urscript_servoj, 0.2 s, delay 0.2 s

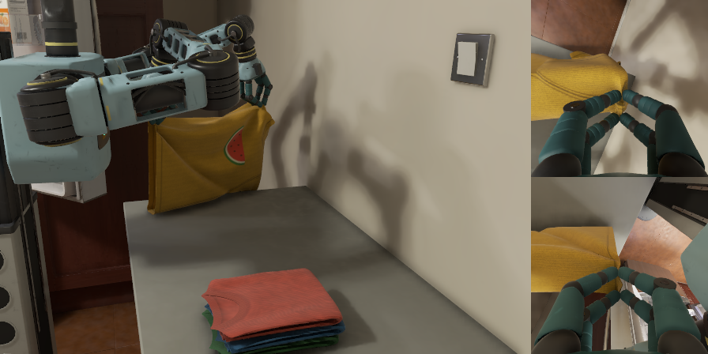R joints 98 -7 -75 99 -73 81 82, 219 185 1066, -24 31 -92, -88 -46 8, 0, tips 19 -9 128, 19 6 127, -19 8 129, -19 -6 128. L joints 97 61 -75 98 -102 102 61, 529 345 1074, 28 16 -95, 84 44 32, 0, tips 19 10 129, 19 -5 127, -19 -7 128, -19 8 129. Torso joints 666. Base. Camera 233 -1050 1292, 22 93 -30, 98 -22 2
servoj([1.7030, -0.1253, -1.3033, 1.7282, -1.2667, 1.4111, 1.4280]) # right
rq_move(255) # right
set_thumb([0.019, -0.009, 0.128]) # right
set_index([0.019, 0.006, 0.127]) # right
set_middle([-0.019, 0.008, 0.129]) # right
set_ring([-0.019, -0.006, 0.128]) # right
servoj([1.6844, 1.0688, -1.3129, 1.7169, -1.7747, 1.7806, 1.0726]) # left
rq_move(255) # left
set_thumb([0.019, 0.010, 0.129]) # left
set_index([0.019, -0.005, 0.127]) # left
set_middle([-0.019, -0.007, 0.128]) # left
set_ring([-0.019, 0.008, 0.129]) # left
set_torso([0.666])
set_base([0.000, 0.000, 0.0000])

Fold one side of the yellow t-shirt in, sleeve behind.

servoj([1.6964, -0.0450, -1.3550, 1.8126, -1.2369, 1.4526, 1.5376]) # right
set_thumb([0.019, 0.007, 0.120]) # right
set_index([0.019, -0.018, 0.112]) # right
set_middle([-0.019, -0.018, 0.112]) # right
set_ring([-0.019, 0.018, 0.113]) # right
servoj([1.6427, 0.9043, -1.3121, 1.6805, -1.7638, 1.7208, 1.1016]) # left
set_thumb([0.019, -0.008, 0.120]) # left
set_index([0.019, 0.018, 0.113]) # left
set_middle([-0.019, 0.018, 0.112]) # left
set_ring([-0.019, -0.018, 0.112]) # left
